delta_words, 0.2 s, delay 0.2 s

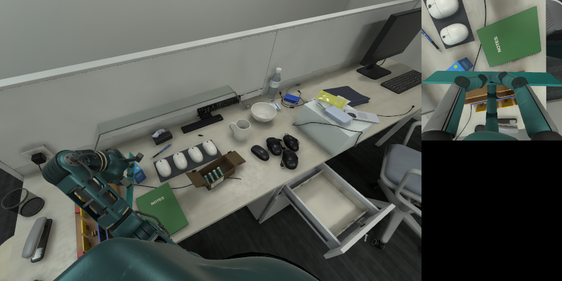R -291 582 310, 12 99 6, -29 10 -95, 1, tips 0 -8 151, 6 3 151, -10 6 152. Base. Head 41 49. Camera 1511, 0 76 65, 100 0 0

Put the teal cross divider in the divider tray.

R right 122 down 3 away 25 tipnear 1 cw 6 tipleft 4 close 1t500509495i488494492m515491492 B500500500
